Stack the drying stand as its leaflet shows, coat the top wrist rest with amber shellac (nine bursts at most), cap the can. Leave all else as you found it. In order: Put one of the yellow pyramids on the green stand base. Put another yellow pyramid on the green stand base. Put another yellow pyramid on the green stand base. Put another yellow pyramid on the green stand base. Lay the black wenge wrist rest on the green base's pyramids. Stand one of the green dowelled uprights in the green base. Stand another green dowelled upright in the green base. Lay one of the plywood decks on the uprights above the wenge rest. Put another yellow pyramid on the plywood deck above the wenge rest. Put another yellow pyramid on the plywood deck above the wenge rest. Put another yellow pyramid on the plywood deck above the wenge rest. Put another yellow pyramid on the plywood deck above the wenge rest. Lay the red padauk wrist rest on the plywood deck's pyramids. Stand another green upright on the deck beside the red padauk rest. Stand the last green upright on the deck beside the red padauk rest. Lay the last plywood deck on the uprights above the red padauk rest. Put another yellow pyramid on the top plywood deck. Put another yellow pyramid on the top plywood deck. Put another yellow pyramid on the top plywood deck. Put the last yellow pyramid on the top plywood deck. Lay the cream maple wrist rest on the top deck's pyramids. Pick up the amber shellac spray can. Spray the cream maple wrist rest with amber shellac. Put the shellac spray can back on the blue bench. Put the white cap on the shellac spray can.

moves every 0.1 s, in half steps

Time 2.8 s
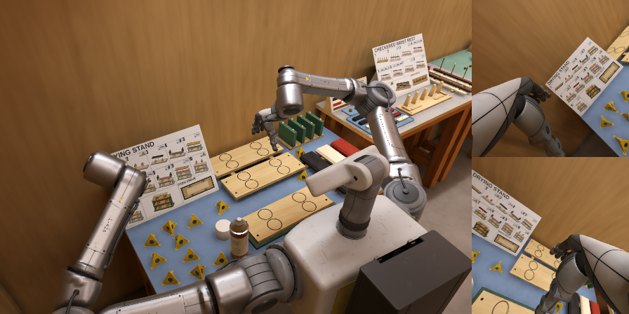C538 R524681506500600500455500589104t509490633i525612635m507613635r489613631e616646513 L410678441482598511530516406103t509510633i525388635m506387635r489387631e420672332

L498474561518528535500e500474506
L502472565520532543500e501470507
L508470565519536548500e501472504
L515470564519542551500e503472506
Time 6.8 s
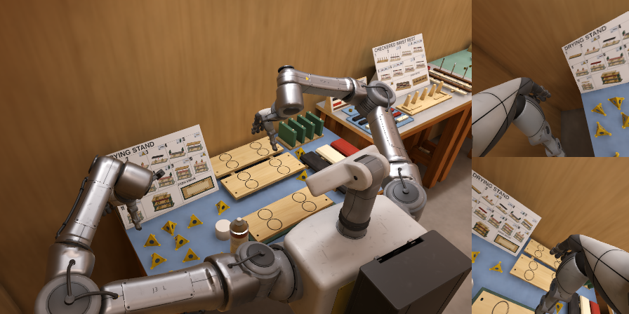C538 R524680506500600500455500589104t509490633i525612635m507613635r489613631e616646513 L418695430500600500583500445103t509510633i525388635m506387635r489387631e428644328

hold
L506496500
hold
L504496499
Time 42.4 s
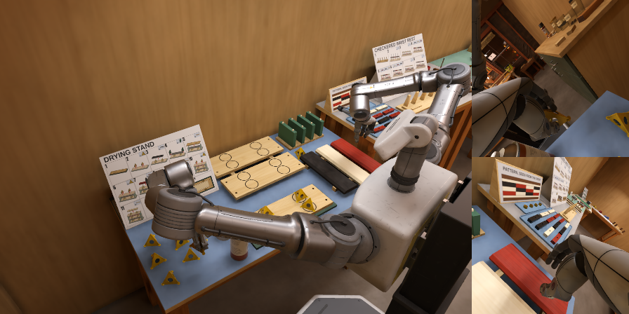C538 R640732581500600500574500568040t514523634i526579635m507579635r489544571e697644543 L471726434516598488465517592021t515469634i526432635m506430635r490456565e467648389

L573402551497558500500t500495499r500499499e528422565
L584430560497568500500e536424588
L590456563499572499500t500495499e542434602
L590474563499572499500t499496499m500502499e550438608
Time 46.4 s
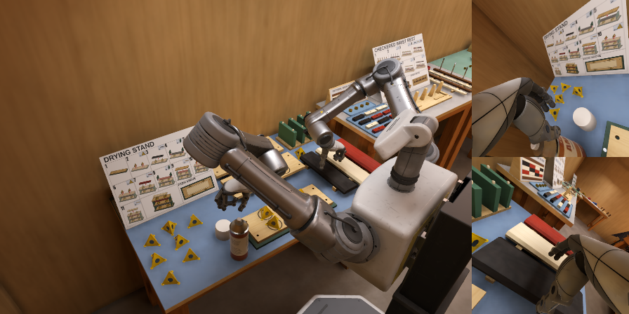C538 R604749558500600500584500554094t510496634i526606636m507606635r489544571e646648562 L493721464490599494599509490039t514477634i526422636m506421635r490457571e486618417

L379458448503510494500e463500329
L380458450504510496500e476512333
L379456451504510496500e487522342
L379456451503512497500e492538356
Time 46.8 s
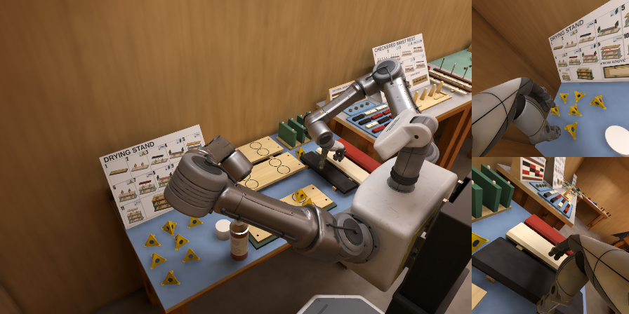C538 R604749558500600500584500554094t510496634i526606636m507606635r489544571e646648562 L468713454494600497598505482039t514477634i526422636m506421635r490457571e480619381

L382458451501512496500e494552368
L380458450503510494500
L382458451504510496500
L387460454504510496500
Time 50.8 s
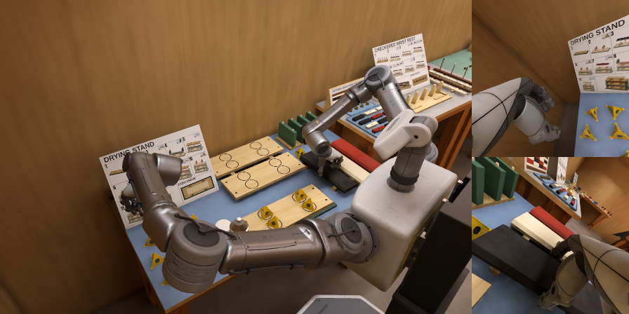C538 R603760558500600500584500554078t511504634i526598635m507598635r490544565e641655564 L428699439500600500595500470039t514477634i526422636m506421635r490457571e481634350

R494440489500492500500t502538496r500501497
R478426469500478500500t502538496r500501497e493452487
R451424442500458500500t502538495e462448484 Le500494508
R430434420500442500500t502538495r500501498e431456481
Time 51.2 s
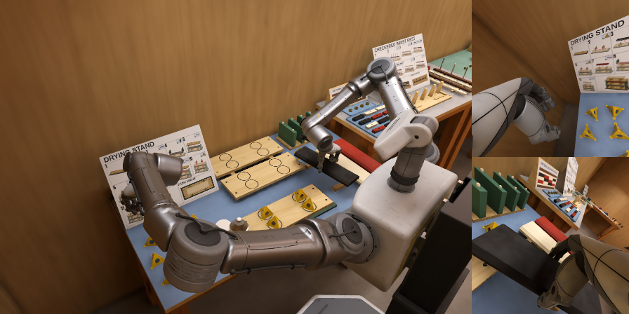C538 R596746550500600500571500570078t511504634i526598635m508598635r489545562e639646561 L429699439500600500595500470039t514477634i526422636m506421635r490457571e481634350

R423454410500432500500t502538495e412468480
R421472406500430500500t502538495r499501499e401478477
R423484405500430500500t502538495r499501499e396484471
R421488406499430501500t502538495e397486464
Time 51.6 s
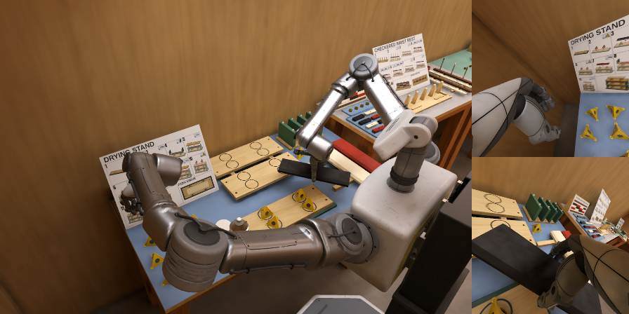C538 R579741531501600501528499596078t511504634i526598635m508598635r489546560e619641556 L428700439500600500595500470039t514477634i526422636m506421635r490457571e482633350

R420490405499428501500t502538495e401488460
R421490406499430501500t502538495e408490456
R421494406499430501500t502538495e417492453
R424498409499432501500t502538495e425494453
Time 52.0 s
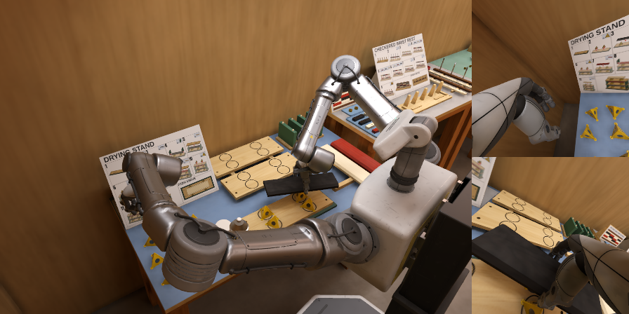C538 R562740511501600501478499598078t511504634i526598635m508598635r488546560e599638547 L428700439500600500595500470039t514477634i526422636m506421635r490457571e482633350

R430504415499436501500t502538495e435498457
R442510430499446501500t502538495
R464520455499464501500t502538495
R483520477497482503500t502538495
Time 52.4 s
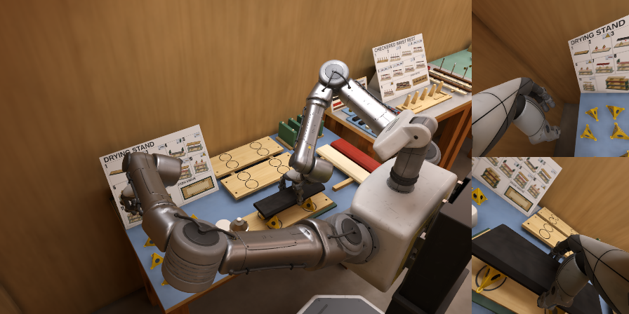C538 R552744499501600501447499585078t511504634i526598635m508598635r488546560e587639539 L428699439500600500595500470039t514477634i526422636m506421635r490457571e482633350

R494510494t502538495
R500500500499500501500t502538495
Rt502538495
Rt502538495
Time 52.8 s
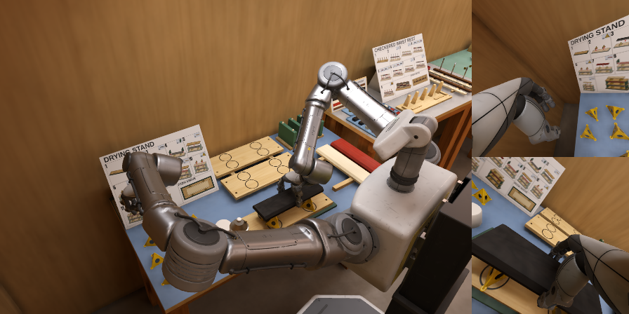C538 R551745498500600500447500585078t511504634i526598635m508598635r488546560e586641539 L428699439500600500595500470039t514477634i526422636m506421635r490457571e482633350

R500498500501500501500t502538495
R500498500506502503500t502538495
R500502500508502503500t502538495
R503506500t503538495
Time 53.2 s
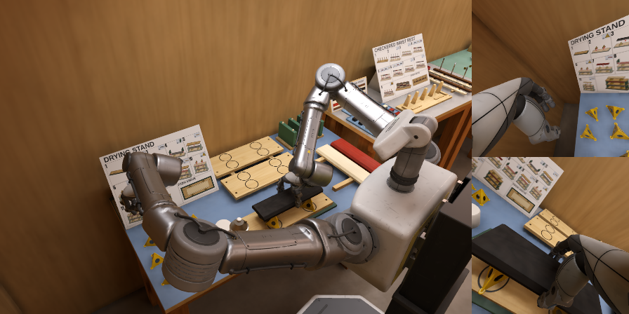C538 R551746498499600504447496585078t511504634i526598635m508598635r488546560e583641538 L428699439500600500595500470039t514477634i526422636m506421635r490457571e482633350

R503510500t503538496
R503510500t503538496
R503506500t503538495
Rt503538495
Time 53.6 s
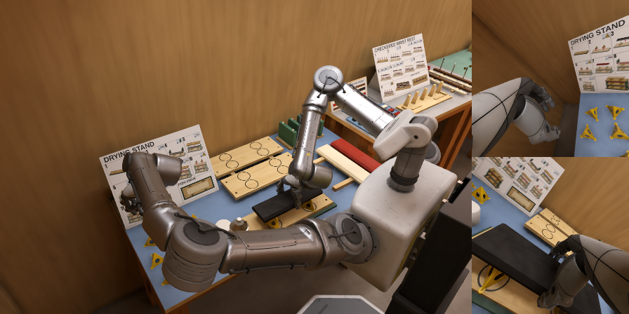C538 R551747499499600504447496585078t511504634i526598635m508598635r488546560e582643537 L428699439500600500595500470039t514477634i526422636m506421635r490457571e482633350

Rt503538495
Rt503538496
Rt503538496
R503496500t503538496
Rt503538495
Rt503538495
Rt503538495
R503500500t501523499i499489500m499489499
Rt500504500i500498500m500498500
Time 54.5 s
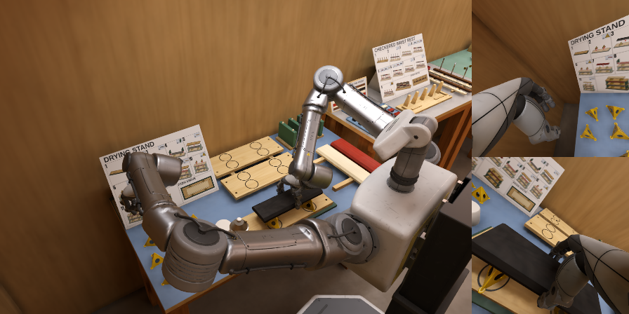C538 R551747499499600504447496585079t511503634i526598635m507598635r488546560e582643538 L428699439500600500595500470039t514477634i526422636m506421635r490457571e482633350

Rt500499500i500501500m500501500
hold
Ri500501500m500501500
Rt500500501
Rt499497500i500504500m500504500
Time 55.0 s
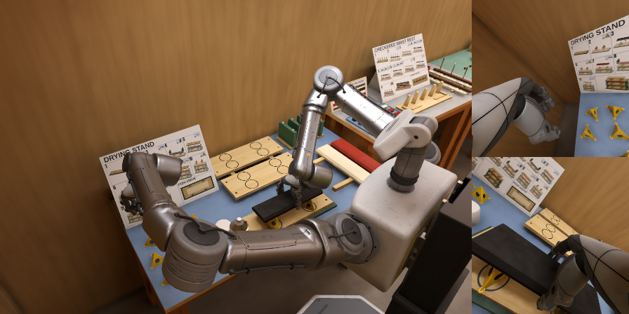C538 R551747499499600504447496585083t510501634i526600635m508600635r488546560e582643538 L428699439500600500595500470039t514477634i526422636m506421635r490457571e482633350

Rt499493500i500507500m500507500r500498504
Rt499494499r501497507
Rt500497500m499503500r501497507
R501492499r500499506
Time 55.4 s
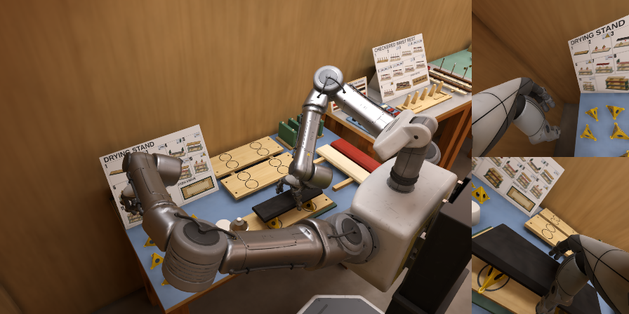C538 R551747499499600504447496585096t509495634i526607635m507607635r489543567e582643538 L428699439500600500595500470039t514477634i526422636m506421635r490457571e482633350

R503474500t500501500r500500504
R503458500i499500500r500501503
R503452500
R503460500r500500501
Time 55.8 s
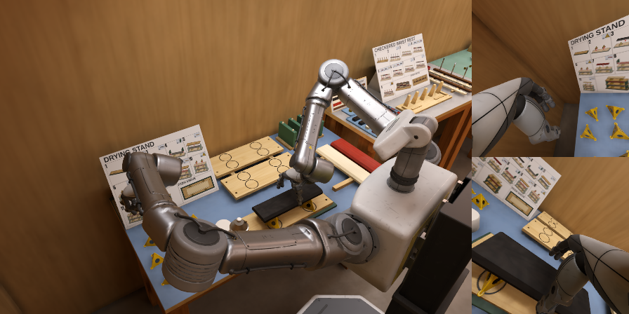C538 R551739499499600504447496585095t510496634i525607635m507607635r489544571e585638538 L428699439500600500595500470039t514477634i526422636m506421635r490457571e482633350

R503476500
hold
hold
hold
R506498523500510500500t500503500i500496500m500498500
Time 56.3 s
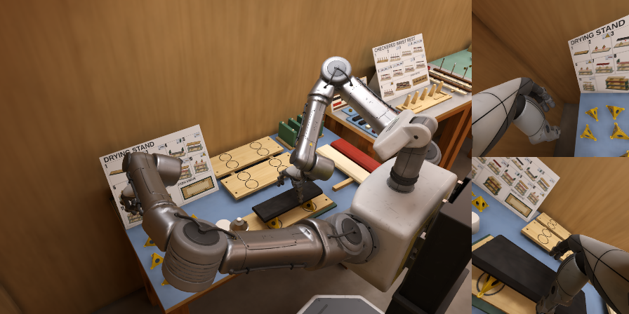C538 R551738499499600504447496585095t510496634i525607635m507607635r489543571e587635538 L428699439500600500595500470039t514477634i526422636m506421635r490457571e482633350

R508496551499520501500t501506500i500492500m500494500
R512494586496530501500t501509500i500490500m500491500
R515492612496540501500t502510500i500490500m500489500
R518490632496548501500t502511500i500490500m500489500
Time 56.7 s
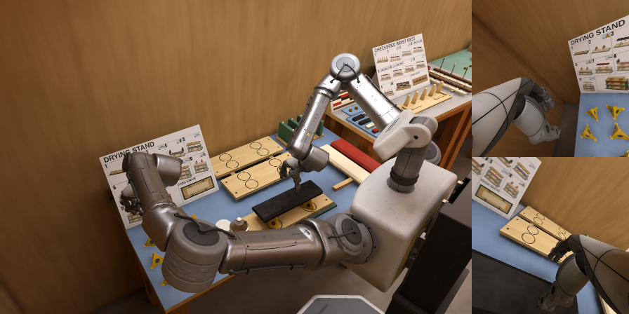C538 R552737514499600502465498594076t511505634i525596635m507597635r489543571e599635546 L428699439500600500595500470039t514477634i526422636m506421635r490457571e482633350

R517488640496550501500t502511500i500490500m500489500e593498543
R519488642496550501500t502511500i500489500m500490500
R517488640497552503500t502511500i500489500m500489500
R519490642497552503500t502510500i500489500m500489500
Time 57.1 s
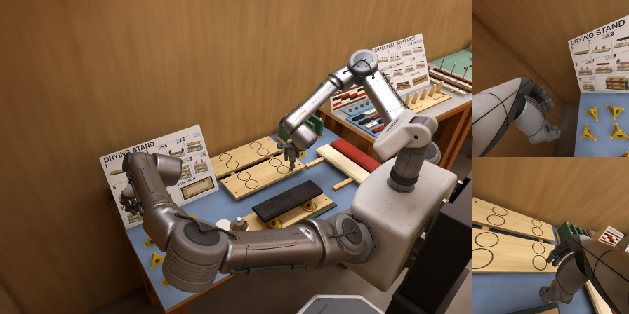C538 R556735543498600499501501600048t513519634i525582635m507584636r489543571e618636554 L428699439500600500595500470039t514477634i526422636m506421635r490457571e482633350

R517490643496552501500t501509500i500496500m500495500
R519490642496550501500t500502500i500496500m500495500
R519488642496550501500t500502500i500497500m500496500
R519488642497552503500i500499500m500498499
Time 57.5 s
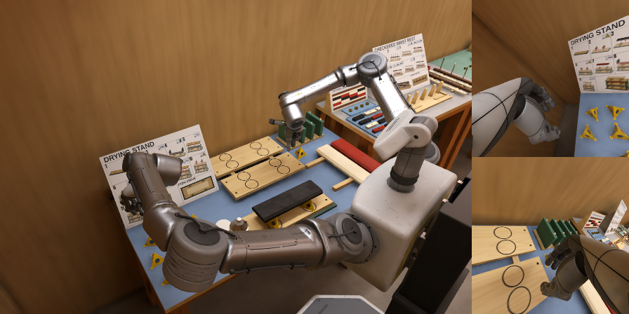C538 R559733572497600496537505593034t514525634i525575635m507575636r489543571e628640558 L428699439500600500595500470039t514477634i526422636m506421635r490457571e482633350

R519490642499552501500t501513498i500494499m500494498r500500498
R517492640499550501500t500501500i500499500m500499500r500500501
R516494639497550503500t500504500i500498500m500498500r500500501e463540505
R516500633497548503500t499495501i500502501m500502501r500500501
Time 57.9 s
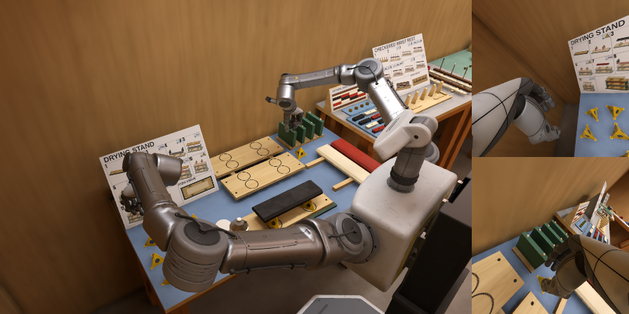C538 R563731602494600494568509572026t515530634i525573635m507572635r489543571e625647560 L428699439500600500595500470039t514477634i526422636m506421635r490457571e482633350

R515506620499544501500
R512516586501532501500
R505522551501520501500
R503516523
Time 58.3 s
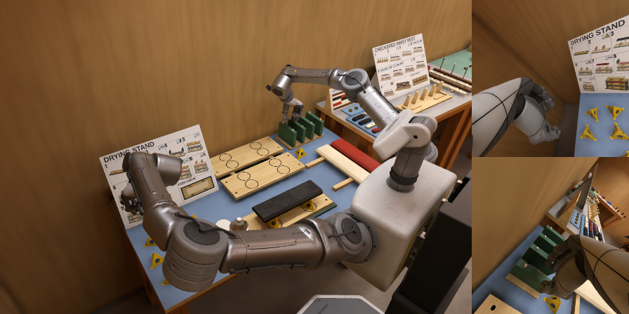C538 R565734621492599493584511553030t515528634i525574636m507574635r489543571e616658560 L428699439500600500595500470039t514477634i526422636m506421635r490457571e482633350

hold
R500500497
R501498496503500500500
hold
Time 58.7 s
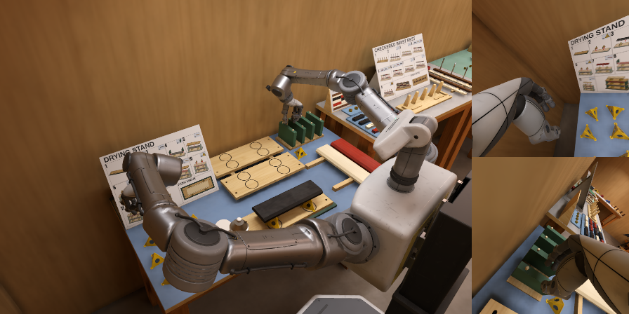C538 R565735622491599494584510553030t515528634i525574636m507574635r489543571e615659560 L428699439500600500595500470039t514477634i526422636m506421635r490457571e482633349

hold
R499520499
R497542500
R497552500
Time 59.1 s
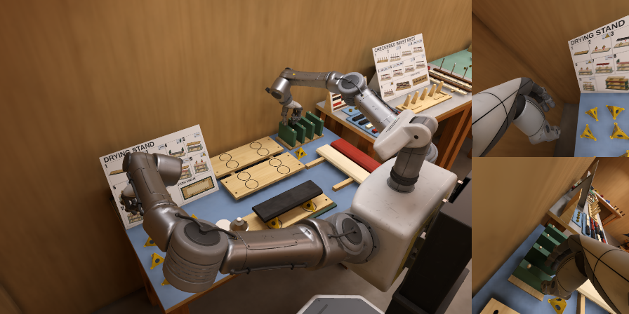C538 R565739622492599494584510553030t515528634i525574636m507574635r489543571e614662560 L428699439500600500595500470039t514477634i526422636m506421635r490457571e482633350

R500546500
R503528497
R504510499
hold
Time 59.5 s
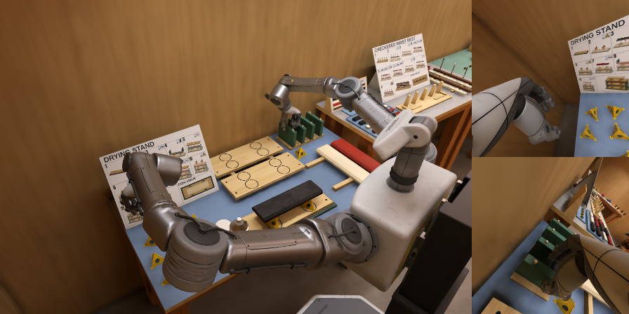C538 R564746622492599494584510553030t515528634i525574636m507574635r489543571e613666560 L428699439500600500595500470039t514477634i526422636m506421635r490457571e482633350

hold
Rt500502500i500497500m500498500
Rt501505500i500494500m500495500
Rt501508500i500491500m500492500
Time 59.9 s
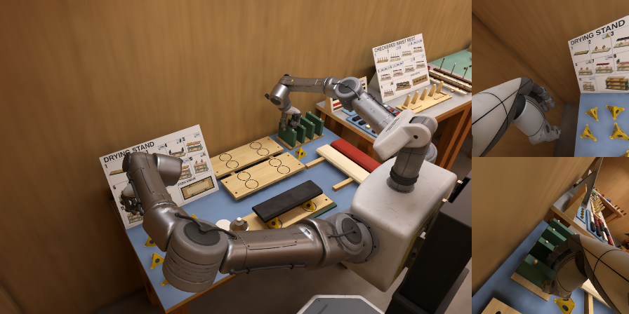C538 R564746622492599495584510553026t515529634i525571636m507571635r489543571e613666560 L428699439500600500595500470039t514477634i526422636m506421635r490457571e482633350

Rt502510500m500490500
Rt501503500i500494499m500495500
Rt500500499i500497499m500500499
Rt501510497i499494498m500496498r500500498
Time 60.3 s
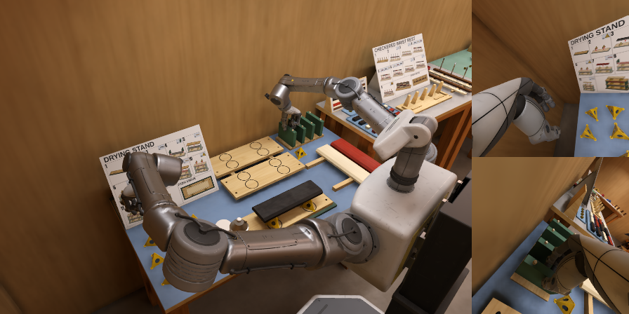C538 R564746622492599495584510553016t516533635i526565636m507565636r489543571e613666560 L428699439500600500595500470039t514477634i526422636m506421635r490457571e482633350

Rt502521493i498491497m500492496r500500497
Rt503526491i498488496m499489495r500500497
Rt502524491r500500497
Rt502524491i498486495m499488495r500500497
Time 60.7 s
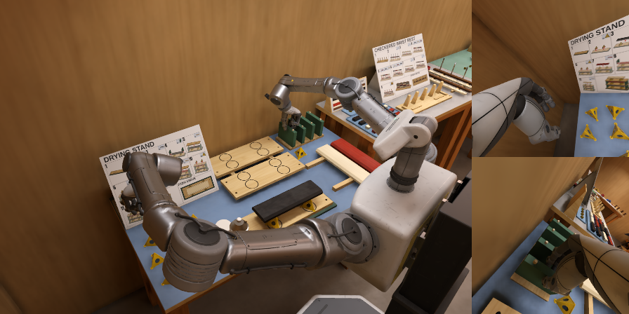C538 R564746622492599495584510553013t516536634i525565636m506565635r489543568e613666560 L428699439500600500595500470039t514477634i526422636m506421635r490457571e482633350

Rt502524491r500500497
R503496497t502524491r500500497
R503484497t502524491r500501497
R503470497t502524491r500501497
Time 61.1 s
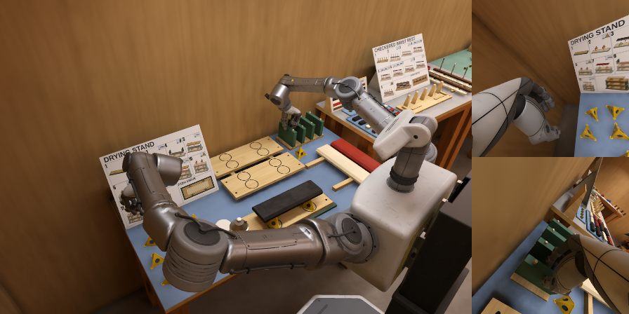C538 R564745622492600495584510553013t516536634i526564636m507565635r489544564e613665560 L428699439500600500595500470039t514477634i526422636m506421635r490457571e482633350

R499450490t502524491r500501497
R495438475t502524491r500501498
R481436438t502524491
R470444404t502524491r500502499
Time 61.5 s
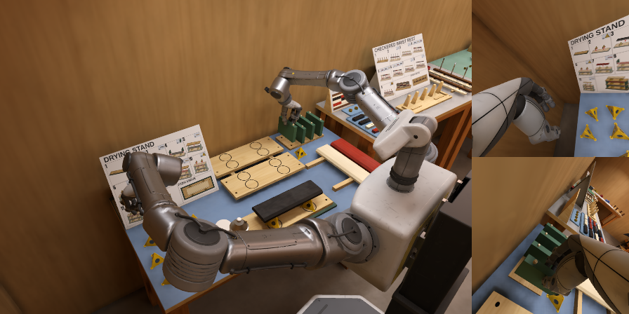C538 R562734617491599495584510553013t516536634i526564636m507565635r489545561e616657560 L428699439500600500595500470039t514477634i526422636m506421635r490457571e482633349

R461458378t502524491
R458470370t502524491
R457478365t502524491e475466483
R457478365t502524491
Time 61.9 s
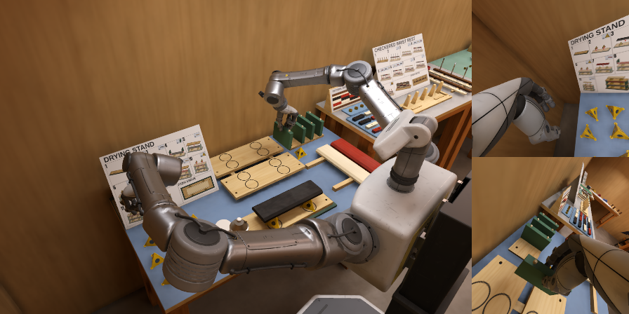C538 R554727591491600496584510553013t516536634i526564636m507565635r489547560e615647557 L428699439500600500595500470039t514477634i526422636m506421635r490457571e482633350

R457478365499500499500t502524491
R456478364t502524491
R457478365t502524491
R457478365t502524491
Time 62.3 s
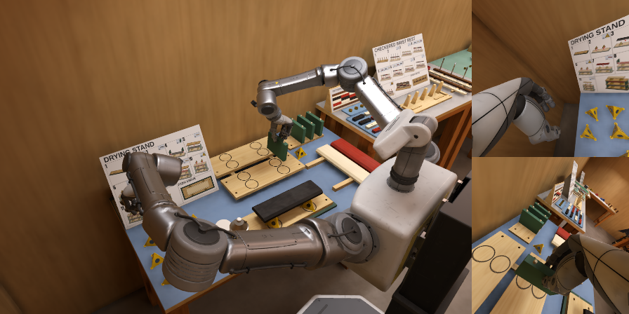C538 R544723564491600496584509553013t516536634i526564636m507565635r489547560e607642553 L428699439500600500595500470039t514477634i526422636m506421635r490457571e482633350

R458480367497500497500t502524491
R458478364t502524491
R458478364t502524491e427490451
R457478365t502524491e425488444
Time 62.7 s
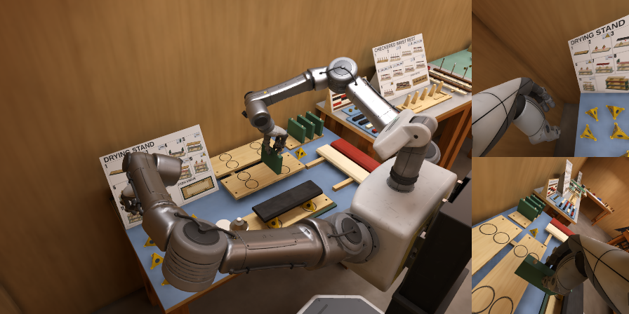C538 R535719537493600496584508553013t516536634i526564636m507565635r489547560e594639545 L428700439500600500595500470039t514477634i526422636m506421635r490457571e482633350

R457478365t502524491e423476430
R457480365t502524491e423474422
R457480365t502524491e426484419
R457478365t502524491
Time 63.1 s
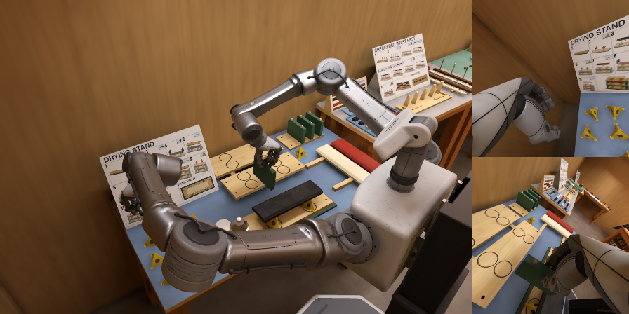C538 R526715509493600496584508553013t516536634i526564636m507565635r489547560e579634530 L428699439500600500595500470039t514477634i526422636m506421635r490457571e482633350

R457480365t502524491
R458488367500500500500t502524491
R465522380t502524491
R471560399t502524491
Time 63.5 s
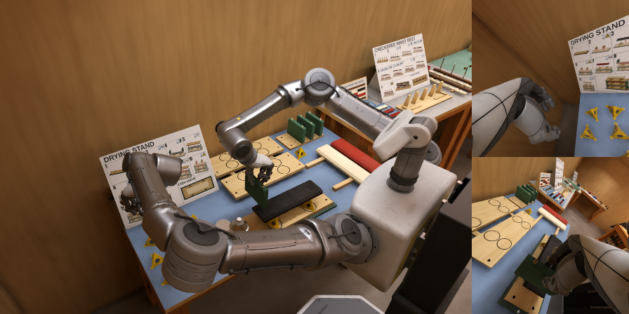C538 R517714483494600497584507553013t516536634i526564636m507565635r489547560e566636513 L428699439500600500595500470039t514477634i526422636m506421635r490457571e482633350

R482594439t502524491
R493608476t502524491
R501592496t502524491
R506562500t502524491
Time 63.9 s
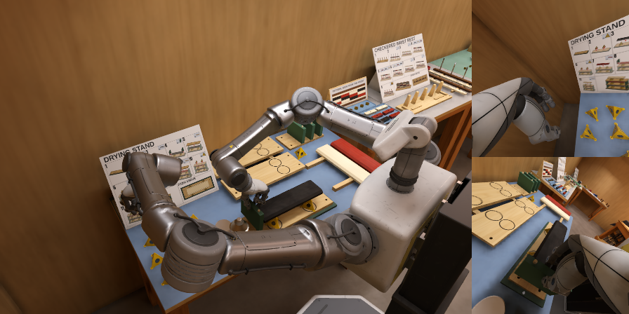C538 R514734475494600497584507553013t516536634i526564636m507565635r489547560e558649507 L428700439500600500595500470039t514477634i526422636m506421635r490457571e482633350

R504528499t502524491
R504508499t502524491
Rt502524491
Rt502524491
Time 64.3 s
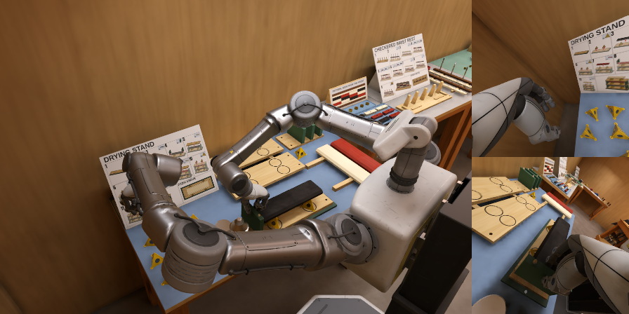C538 R514737475493600496584508553013t516536634i526564636m507565635r489547560e557651508 L428699439500600500595500470039t514477634i526422636m506421635r490457571e482633350

R501498501t502524491
R501500501499500499500t501524491
R500502500500500497500t501524491
R501506499t501524491
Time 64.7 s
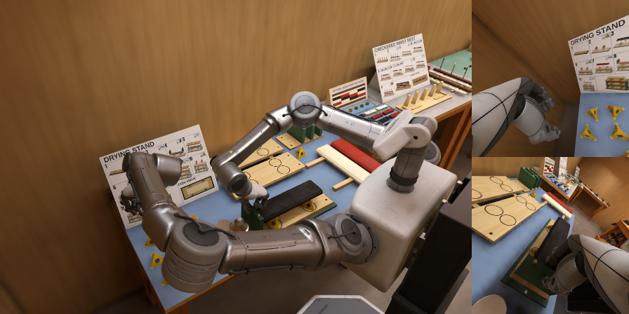C538 R514738475494600496584507553013t516536634i526564636m507565635r489547560e557652507 L428699439500600500595500470039t514477634i526422636m506421635r490457571e482633350

R503510500t501524491
R504512501t501524491
R504512501t501524491
R503512500t501524491
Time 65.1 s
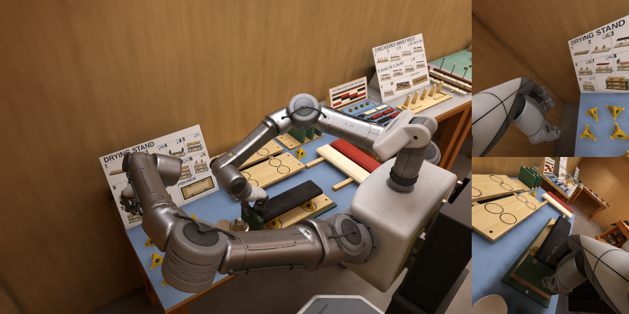C538 R514741475495600496584507553013t516536634i526564636m507565635r489547560e557654507 L428699439500600500595500470039t514477634i526422636m506421635r490457571e482633350

R501512499t501524491
Rt501524491
R503500500t501524491
Rt501524491
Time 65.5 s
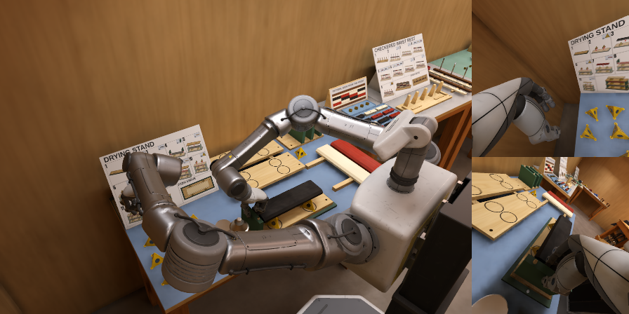C538 R514742475495600496585507553013t516536634i526564636m507565635r489547560e556655507 L428699439500600500595500470039t514477634i526422636m506421635r490457571e482633350

Rt501524491
R503498500t501524491
Rt501524491
Rt501524491
Rt501524491
Rt501524491
Rt501524491
Rt501524491
R503498500t501524491
Rt501523492i498488496m499489495
Rt500511497i499494498m500495498
Rt500499500i500500499m501500500
Ri500501500m500501500
hold
Rt500500499i500501500m499501500
Rt500499500i500501500m500501500
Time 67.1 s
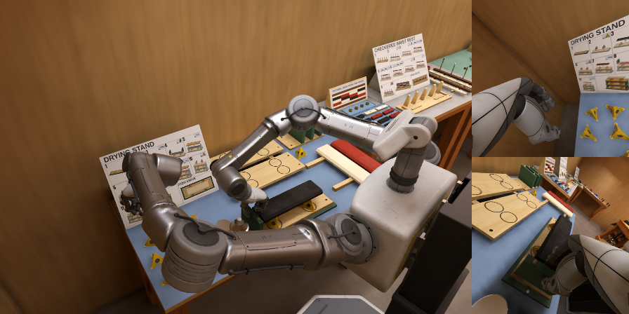C538 R514742475495600496585507553017t516533634i526566636m506567636r489547560e556655507 L428699439500600500595500470039t514477634i526422636m506421635r490457571e482633350

Rt499495500i500506500m500506500r500499501
Rt499493500i500508500m500507500r500498505
Rt499495500i500506500r500499506
Rt500498500r500499506
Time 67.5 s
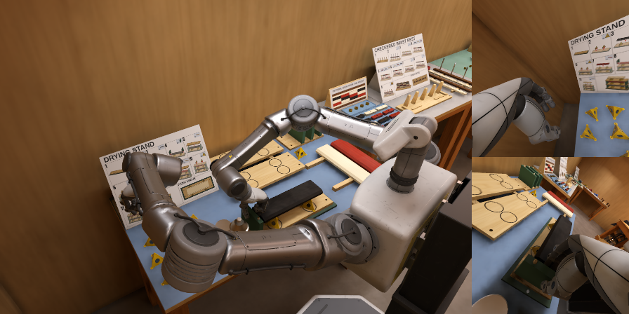C538 R514742475495600496585507553030t515527634i526574636m506573636r489545565e556655507 L428699439500600500595500470039t514477634i526422636m506421635r490457571e482633350

Rr500499506
hold
R503486500r500499503
R503468500
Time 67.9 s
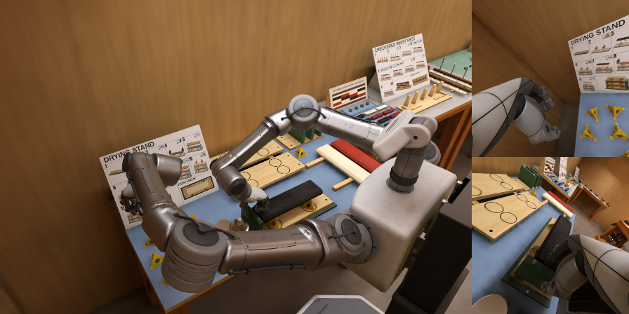C538 R514741475495600496584507553031t515527634i526574636m506574636r489544571e556654507 L428699439500600500595500470039t514477634i526422636m506421635r490457571e482633350

R506450509
R513442524
R525450557501500499500
R540466595
